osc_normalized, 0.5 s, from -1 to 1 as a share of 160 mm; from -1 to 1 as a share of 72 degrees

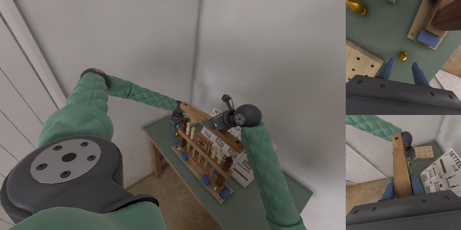R 593 348 390, 9 76 -64, 99 -12 0, 36. L 666 635 83, 0 0 -100, -100 -5 0, 48. Base. Camera 120 75 837, 53 58 -62, 74 -67 0

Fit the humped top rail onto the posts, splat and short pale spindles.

[-0.012, 0.011, -0.162, 0.000, 0.000, 0.000, 0.53, 0.002, -0.002, 0.000, 0.000, 0.000, 0.000, 0.12, 0.000, 0.000, 0.000]
